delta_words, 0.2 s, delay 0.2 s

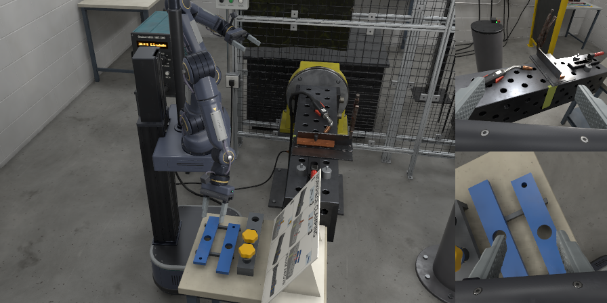R -69 1055 1182, -18 89 -43, -86 6 50, 60. L 97 751 2054, 73 30 -61, -63 -6 -78, 110. Base. Camera 1177, -1 55 83, 100 2 0

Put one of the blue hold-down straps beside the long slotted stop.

R left 21 down 8 near 20 tipnear 1 ccw 16 tipleft 4 L right 0 B500500500
